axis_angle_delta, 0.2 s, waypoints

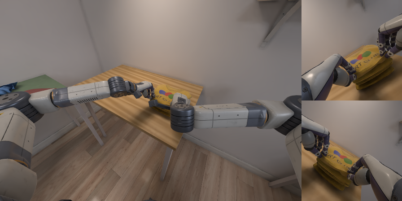R 531 -40 93, 46 9 -88, 87 -24 43, 1, tips 16 41 124, 22 54 127, 5 58 125, -12 49 121, -28 50 109. L 593 81 93, 26 -36 -89, -78 47 -42, 1, tips 16 -38 124, 22 -53 126, 6 -54 126, -13 -47 122, -28 -49 109. Base. Head 9 40. Camera 134 13 454, 76 12 -64, 16 -99 0

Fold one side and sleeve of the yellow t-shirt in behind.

right position: -0.1 0.0 -0.1; gripper: 0.0; thumb: 0.4 3.7 -2.1; index: -0.3 -2.7 -1.3; middle: 0.0 -0.9 -0.3; ring: 0.0 0.0 0.1; little: 0.0 0.0 0.0
left position: -0.2 0.0 0.0; rotation: 0.05 0.96 -0.26 0.1; gripper: 0.0; thumb: 0.4 -3.8 -2.0; index: -0.3 2.4 -1.2; middle: -0.1 1.2 -0.6; ring: 0.0 0.0 0.0; little: 0.0 0.0 0.0
base: 0.0 0.0 0.0
